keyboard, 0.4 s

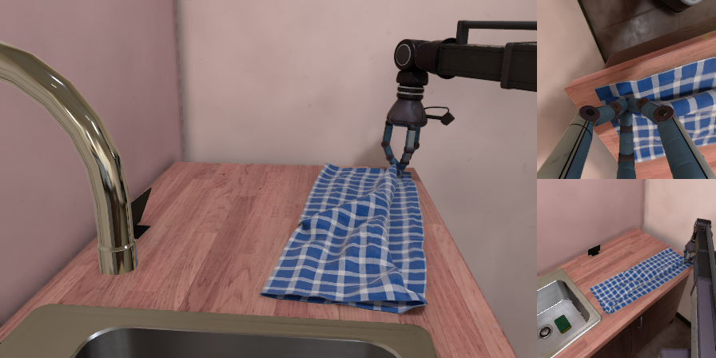R 310 333 1175, -7 100 -5, -81 -9 -57, 1, tips 0 -7 147, 8 5 147, -9 5 147. Camera 369, 0 30 95, 100 1 0

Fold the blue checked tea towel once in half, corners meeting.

> d1 i1 l2 x1
